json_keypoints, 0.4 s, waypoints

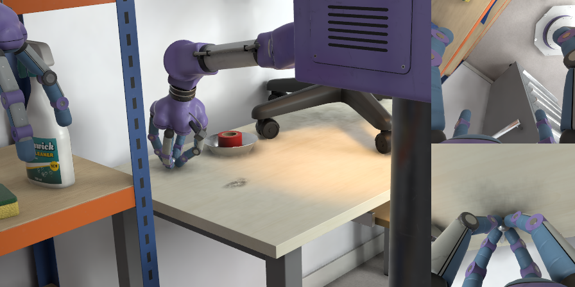R 837 -174 23, 37 -5 -93, 79 54 28, 14, tips 0 -16 179, 16 0 180, -1 18 180, -16 1 180. L 444 406 293, 0 0 -100, 0 -100 0, 195, tips 0 110 179, 110 0 179, 0 -110 179, -110 0 179. Camera -427 732 528, 74 -61 -29, -65 -76 -6
{"right": {"points": [792.3, -167.6, 134.8, 823.4, -183.3, 18.7, 850.1, -164.9, 28.3], "thumb": [0.0, -15.8, 179.1], "index": [16.1, 0.2, 180.2], "middle": [-0.6, 17.7, 180.1], "ring": [-16.1, 0.5, 180.1]}, "left": {"points": [443.8, 405.6, 413.2, 443.9, 297.9, 293.2, 443.9, 513.3, 293.2], "thumb": [0.0, 109.8, 178.8], "index": [109.9, 0.0, 178.8], "middle": [0.0, -109.9, 178.8], "ring": [-109.9, 0.0, 178.8]}}

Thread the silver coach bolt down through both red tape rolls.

{"right": {"points": [791.8, -167.9, 133.8, 828.5, -179.4, 19.6, 844.2, -168.4, 25.3], "thumb": [0.0, -0.2, 169.8], "index": [-5.8, 0.4, 165.4], "middle": [0.3, -6.2, 164.8], "ring": [5.6, -0.5, 165.1]}, "left": {"points": [444.0, 405.6, 413.1, 444.0, 297.9, 293.1, 444.0, 513.3, 293.1]}}
